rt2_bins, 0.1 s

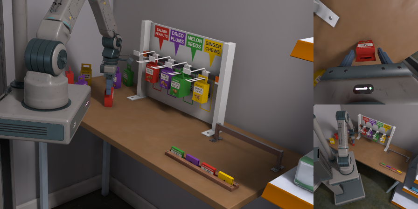R 208 463 79, 0 0 -100, 4 -100 0, 72. Base. Camera 458 -1290 707, -2 93 -36, 100 5 8

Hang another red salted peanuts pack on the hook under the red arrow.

0 128 128 128 128 128 128 135 128 128 128
